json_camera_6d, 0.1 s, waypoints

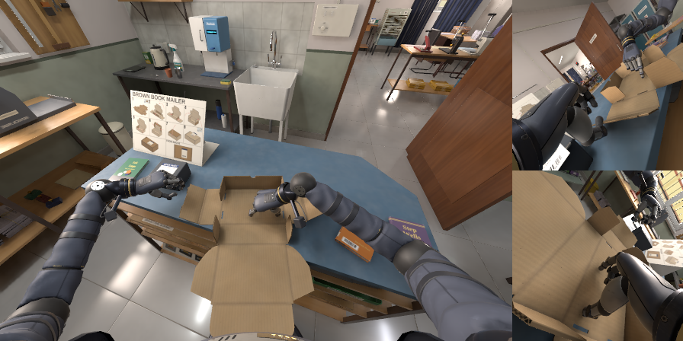R 28 166 639, -1 58 81, -100 0 -1, 58, tips 14 -5 124, 14 94 125, 6 43 73, -10 41 64, -22 39 59. L -281 79 633, 56 38 74, -73 65 21, 10, tips 18 -29 106, 18 -65 107, 6 -43 75, -10 -41 66, -22 -39 60. Base. Head 0 46. Camera 589, 0 -70 -72
{"right": {"position": [0.028, 0.166, 0.639], "rotation": [0.007, 0.814, -0.582, -1.000, -0.001, -0.013], "gripper": 0.058, "thumb": [0.014, -0.005, 0.124], "index": [0.014, 0.094, 0.125], "middle": [0.006, 0.043, 0.073], "ring": [-0.010, 0.041, 0.064], "little": [-0.022, 0.039, 0.059]}, "left": {"position": [-0.281, 0.079, 0.633], "rotation": [0.399, 0.655, -0.641, -0.728, 0.652, 0.213], "gripper": 0.010, "thumb": [0.018, -0.029, 0.106], "index": [0.018, -0.065, 0.107], "middle": [0.006, -0.043, 0.075], "ring": [-0.010, -0.041, 0.066], "little": [-0.022, -0.039, 0.060]}, "base": [0.000, 0.000, 0.000], "head": [-0.001, 0.800]}

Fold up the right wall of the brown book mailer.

{"right": {"position": [0.030, 0.177, 0.651], "rotation": [0.007, 0.805, -0.593, -1.000, 0.007, -0.003], "gripper": 0.056, "thumb": [0.015, -0.002, 0.124], "index": [0.015, 0.093, 0.126], "middle": [0.006, 0.043, 0.073], "ring": [-0.010, 0.041, 0.064], "little": [-0.021, 0.039, 0.058]}, "left": {"position": [-0.261, 0.109, 0.669], "rotation": [0.402, 0.654, -0.640, -0.723, 0.656, 0.216], "gripper": 0.010, "thumb": [0.018, -0.029, 0.106], "index": [0.018, -0.065, 0.107], "middle": [0.006, -0.043, 0.075], "ring": [-0.010, -0.041, 0.066], "little": [-0.021, -0.039, 0.060]}, "base": [0.000, 0.000, 0.000], "head": [-0.012, 0.798]}
